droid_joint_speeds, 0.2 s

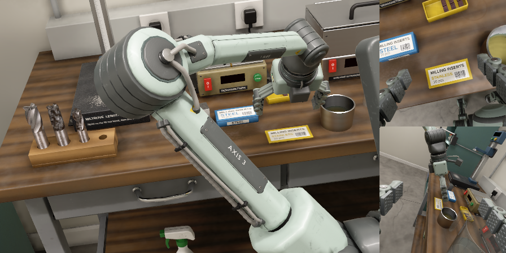R joints 46 31 14 126 -65 85 -16, 391 -120 221, 13 99 -7, 98 -11 19, 116. L joints -12 143 36 127 -70 53 64, 495 164 70, 53 -2 -85, -5 -100 0, 105. Torso joints 240. Camera -320 373 627, 82 0 -58, -8 -99 -11

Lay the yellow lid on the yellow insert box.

[0.03, 0.01, -0.01, -0.01, 0.01, 0.00, 0.02, 0.00, -0.07, 0.06, 0.08, 0.02, -0.10, 0.08, 0.27, 0.10, -0.009]
